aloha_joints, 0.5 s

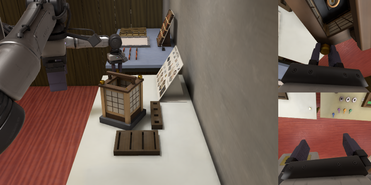R joints 109 57 -74 134 121 -105 77, 319 -227 590, 0 0 -100, 9 -100 0, 94. L joints 45 64 -44 72 72 -88 105, 508 588 273, 0 0 -100, -97 -24 0, 25. Torso joints 475. Base. Camera 435 -863 854, 12 88 -45, 99 -15 -2
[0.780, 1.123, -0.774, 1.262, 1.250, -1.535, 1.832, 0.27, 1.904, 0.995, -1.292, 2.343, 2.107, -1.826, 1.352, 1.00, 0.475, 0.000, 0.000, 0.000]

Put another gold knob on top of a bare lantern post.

[0.770, 1.118, -0.775, 1.255, 1.247, -1.522, 1.828, 0.16, 1.904, 0.995, -1.292, 2.343, 2.108, -1.827, 1.351, 1.00, 0.475, 0.000, 0.000, 0.000]
